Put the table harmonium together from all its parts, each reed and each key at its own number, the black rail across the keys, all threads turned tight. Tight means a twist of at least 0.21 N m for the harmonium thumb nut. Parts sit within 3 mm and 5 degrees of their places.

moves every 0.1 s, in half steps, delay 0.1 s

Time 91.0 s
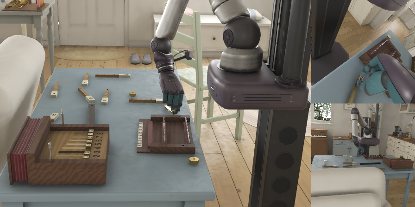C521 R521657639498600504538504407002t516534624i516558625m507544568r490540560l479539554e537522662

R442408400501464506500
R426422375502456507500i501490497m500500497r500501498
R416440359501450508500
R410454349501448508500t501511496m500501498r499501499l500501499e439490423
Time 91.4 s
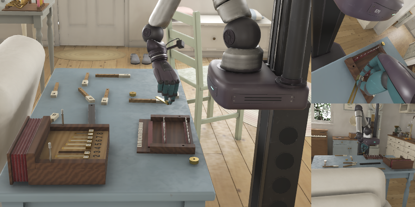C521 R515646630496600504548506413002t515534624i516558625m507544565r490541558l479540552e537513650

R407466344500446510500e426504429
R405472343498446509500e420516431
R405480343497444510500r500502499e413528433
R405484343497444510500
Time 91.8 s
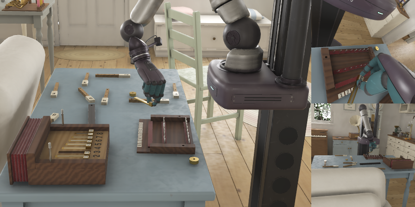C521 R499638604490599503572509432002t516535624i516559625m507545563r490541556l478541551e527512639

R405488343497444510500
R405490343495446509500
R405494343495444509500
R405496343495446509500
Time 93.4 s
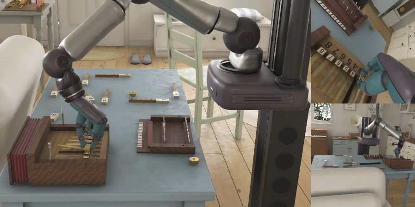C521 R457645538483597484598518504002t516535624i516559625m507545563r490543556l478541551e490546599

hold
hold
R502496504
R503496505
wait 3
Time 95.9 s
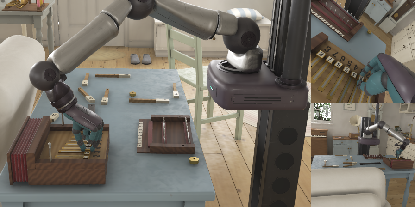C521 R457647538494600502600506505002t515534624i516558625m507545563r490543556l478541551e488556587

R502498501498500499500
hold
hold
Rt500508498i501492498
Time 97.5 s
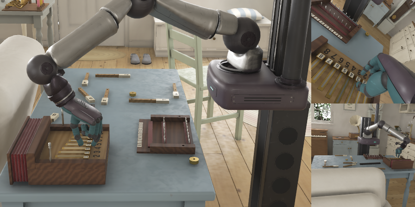C521 R457643538496600501600504505009t515529624i515565625m507543570r490541563l479540557e489554588

Rm500500502r500500502l500500502
Rm500500502
Rt500495502i500506502m500500505r500500502
Rt500483503i500517502m499503521r500498514l501498505
Rt500470501i502531500m498524542r498509539l501500526
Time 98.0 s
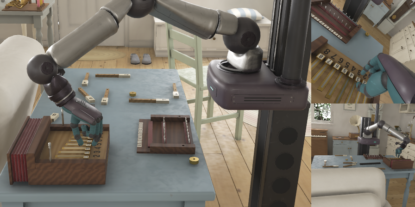C521 R457643538496600501600504505010t515529624i515565625m506543573r490541565l478540559e489554588

Rt500466498i502530498m497555545r496545554l497523546
Rt500474496i505523497m498552529r496564540l492558539
Rm500539509r499555516l492562517
R502498501i503504499m501517500r501524500l496538499
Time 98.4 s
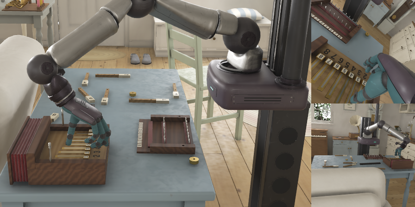C521 R457643538496600501600504505088t515493624i518602625m503589625r486578622l476561606e489554588

Rr501510498l500514495
Rl501506497
hold
Rm500501500
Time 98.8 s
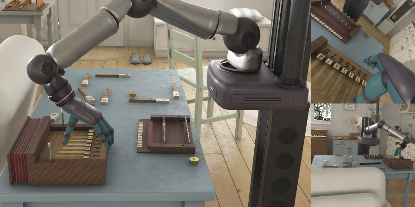C521 R457643538496600501600504505096t515487623i521605624m504606625r487606622l472602604e489554588

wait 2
R506492505500504500500t500507501i500497501m500496500r500496500l500497502
R512486507502508501500t500517502i500488501m500488500r500488500l500490505
R527482514500518503500t500516501m500488500r500488500
R542484521500530503500t500513500i500489500m500488500r500488500l500491504
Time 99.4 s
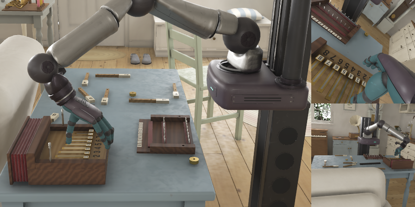C521 R457642538496600502600504502084t515498624i521597626m504598625r487599622l472597606e489553588

R559486529501544506500t500511500i500490500m500488500r500488500l500489502
R574490536501554506500t500514500i500489500m500488500r500488500l500489501
R586492540499564507500t500515500i500489500m500488500r500488500l500488500
R595496545499570507500i500489500m500488500r500488500l500490500e551404574
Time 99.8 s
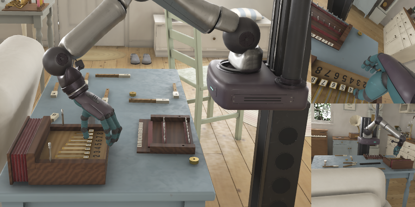C521 R466640542494600504598507481054t515514624i521584626m504584625r487584622l472583609e492544596

R598498547502574507500t500502500i500489500m500490500r500490500l500495500
R599500549503574505500t500501500i500494500m500495500r500495500l500496500
R599502549505574507500i500498500m499500500r500497500
R598506550505574507500t501507499i500498499m500499500
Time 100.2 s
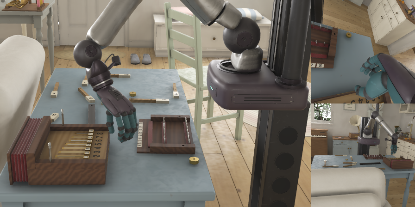C521 R480640549492599507583511446037t515521624i521572626m504573625r487573622l472575609e500529607

R598508550505576507500t500501500
R598510550506576505500t500505499i500495499m500497499
R599514549505576504500t500498500i501500500m500499500
R598518547505574504500
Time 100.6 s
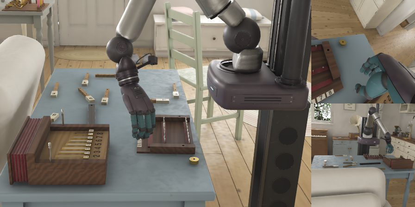C521 R495641556493599514556515418030t515525624i521569625m504571625r487572622l472574609e510518613

R592528545506570502500
R584536542508564503500
R571542536506554502500
R559544529506544502500
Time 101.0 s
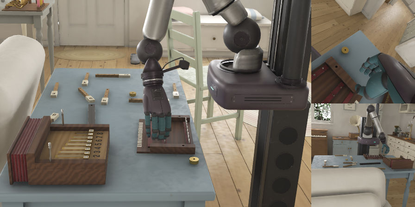C521 R507645562497598518526518405033t515523624i521571625m504572625r487572622l472574609e517512617

R539542521504530501500
R526536513502518501500
R512526507
R508514503
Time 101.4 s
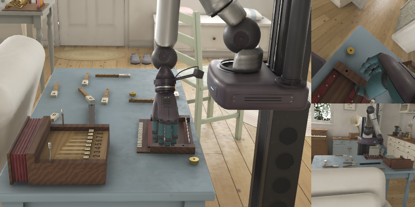C521 R515652566500598521506521402033t515523624i521571625m504572625r487572622l472574609e514515619

hold
R503500500500500500500
hold
hold
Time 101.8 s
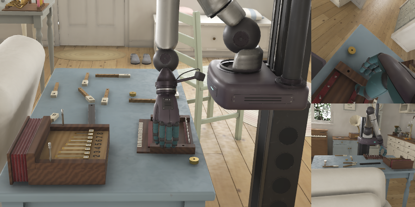C521 R515653566500598521505521402033t515523624i521571625m504572625r487572622l472574609e512517620

R500508503
R500518503
R500526503
R499530502t500504500i500497500m500495500r500495500l500495500
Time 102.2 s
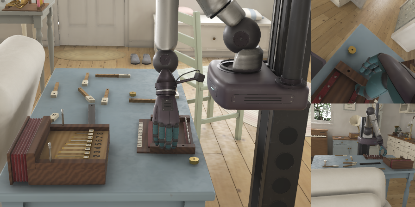C521 R515655566500598521505521402033t515523624i521571625m504572625r487572622l472574609e511518620

R502526501
R502520501i500497500m500495500r500495500l500495500
R502512501t500503500i500497500m500496500r500497500l500497500
Rt500503500i500497500r500498500
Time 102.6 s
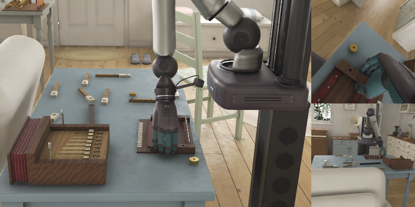C521 R515659566500598521505521402025t515526624i521568625m504566625r487567622l472569609e506523620

Rt500501500i499500500m500499500
Rt501511497i499495499m500497499r500496500l500496500
R502500501t502521493i499490497m500494498
Rt503532486i500484494m500490496
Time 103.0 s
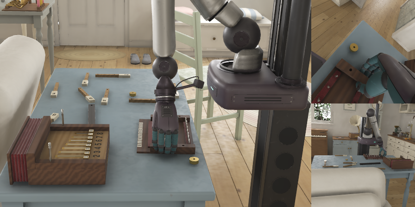C521 R515659566500598521505521402019t516530623i521565625m504564625r487563622l472565609e506523620

Rt504535483i500482493m500489495r501494498
R503496500503500500500t504535483i499481493m501488495r501493498l500498500
R503492500504500501500i499480493m501487495
R501488498510500500500
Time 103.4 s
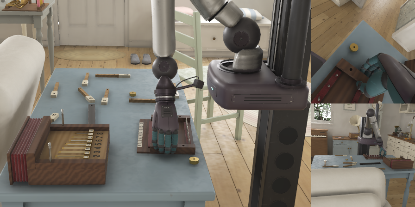C521 R515659566500598521506521402017t516532623i520564624m504564625r488562622l472563609e505524620

R501482498512500502500
R500476500513500500500
R501468498513502500500
R502456501t502537482i499481493m500489496
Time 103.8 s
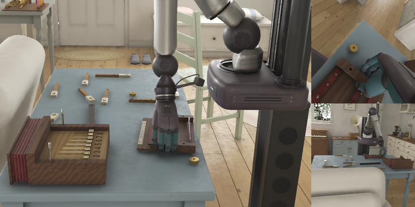C521 R515657566500597526506526404017t518531624i521563624m504562625r488560621l472562609e509519613

R502444501507504501500
R501424506504512501500
R500410510503524500500e621424489
R496408515503536500500e630426491
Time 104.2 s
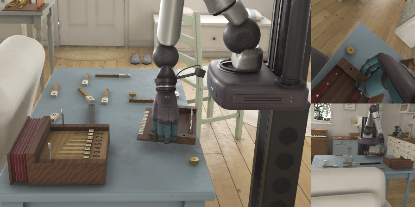C521 R514648566501596529502529404017t518531624i521564624m504562625r488560621l472562609e519511609

R495418519503546500500e627438488
R489434520502552501500e611454486
R488446521502554501500e598466483
R485456522503554500500t500537482e582474484
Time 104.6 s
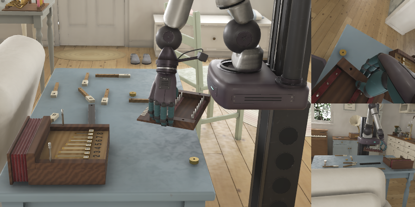C521 R513636568507596528480529406017t518531624i521564624m504562625r488560621l472562609e537500608

R484462520503554500500e572482483
R482468519503554500500e559486483
R481472521503554500500e551490484
R479476519503554500500e542492485
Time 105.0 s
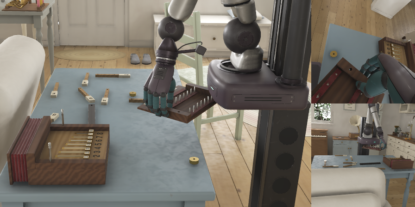C521 R511631571514596526458529414017t517531624i521564624m504562625r488560621l472562609e549497606

R477478520503554500500e537494486
R475480518503556500500e531498487
R473482517502556497500i499484494m501490496r500496499e524498486
R471484518502556497500
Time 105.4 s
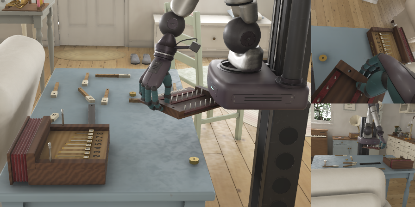C521 R508628573521596521433529432018t515529624i521562624m504562624r488560621l472562609e555496605

R469484516502556497500
R466484517502556497500
R465486515502556497500
R463486514502556497500
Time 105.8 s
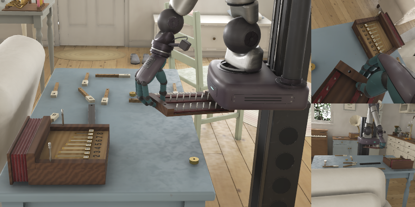C521 R503626575525596514416529454019t515528625i520562624m504563624r487560621l472562609e558495603

R462488513502556494500
R460490512502556494500
R458490510501556496500t503540480r500497499
R457492509501558496500
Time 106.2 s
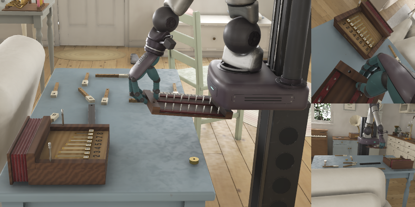C521 R498624577529595507407530479019t514528625i520562624m504563625r487560621l472562609e558496600

R454492509501558496500
R454492509501558496500
R453492508501556496500t504540479
R453494508501556496500
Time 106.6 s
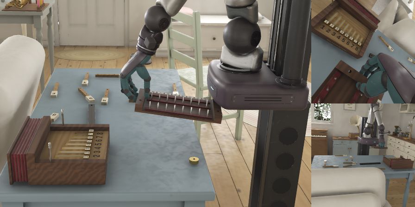C521 R491624578530595498405530508019t514529624i520562624m504563625r487561621l472562609e555497595

R451494507501556496500e472516452
R448496507501556496500e469518449
R447496506500556497500e467520448
R445496505498554496500e465522451
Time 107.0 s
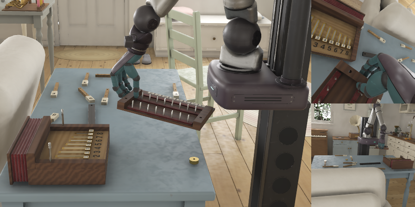C521 R483623578529595490411531535018t514529624i520562624m504563625r487561622l472562609e552499588

R443496504498554496500t505538481i500483494r501495498e462524454
R442496502498554496500
R440496501498554496500i500481493
R439498503500556497500
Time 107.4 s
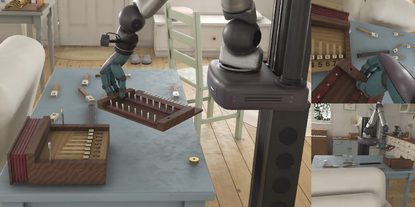C521 R474623578526595481425532558017t516531623i520564625m504563625r487561621l472562609e546502581

R438498501500554497500
R436498500498554499500
R433498498497554498500
R432498499497554498500
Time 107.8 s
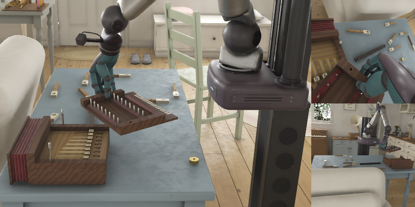C521 R464623578520595475445532577017t516531623i520564625m504563625r487561621l472562609e540507574

R430500498497554498500
R428500497496554499500
R433500495497552500500
R450500499497538500500t502537482r500497499
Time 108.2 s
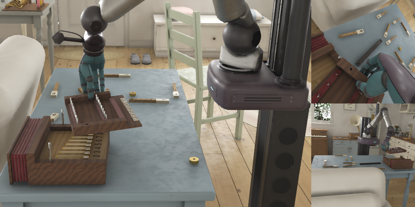C521 R452623577513594469469533589017t516531623i520564625m504563625r487561621l472562609e531514568

R470498499497522500500
R489498501
hold
hold
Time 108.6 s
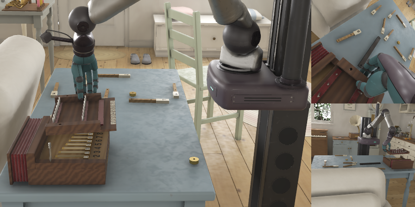C521 R447624576509594468481533592017t516532624i520564625m504563625r487561621l472562609e526518566

hold
R486500499497510500500
R473502499497520500500
R470508499497522500500t501536482
R477512500498516499500
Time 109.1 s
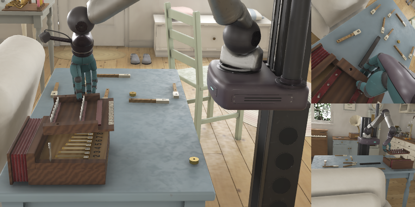C521 R445624576507594467485534593017t516532624i520564625m504563625r487561621l472562609e525520565

R489510501
R499506502497504500500
hold
hold
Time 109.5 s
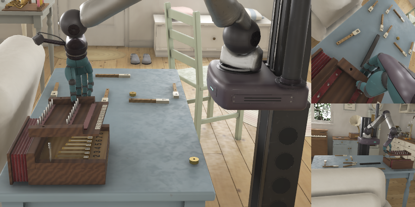C521 R442626576505594467491534594017t516532623i520564625m504564625r487561621l472562609e522523564

hold
R499498502498494496500
R499500502499490494500
R499502502499488494500
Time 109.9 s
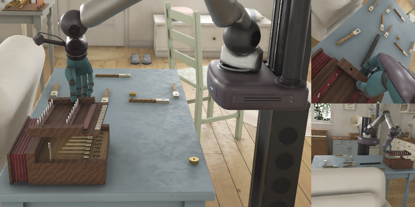C521 R442626575506594467491534594017t516532623i520564625m504563625r487561621l472562609e522523564

R500502500498492496500
R502504501498496496500
R500504503
R500504503498500496500
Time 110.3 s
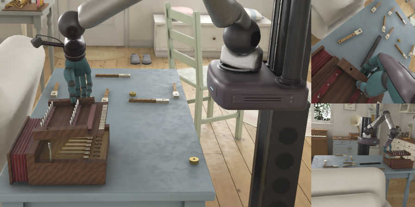C521 R442627575510594467488534593017t516532623i520564625m504563625r487561621l472562609e520524564

R500504503
R502502501
R503502502
hold
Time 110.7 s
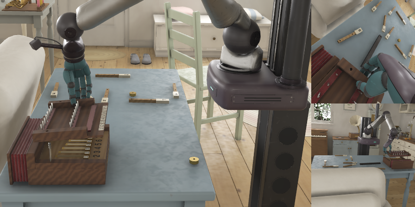C521 R442628575511594467488534593017t516532623i520564625m504563625r487561621l472562609e519525564

R506500502t500536482i500480492m501488495
R506500502
R507500501
R506500502498500503500
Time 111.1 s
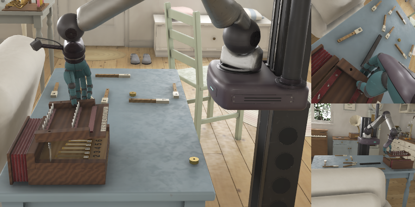C521 R443628575511594467488534593017t515531623i520564625m504564625r487561621l472562609e519525564

R506500502498500506500
R503502502
R502502501
hold
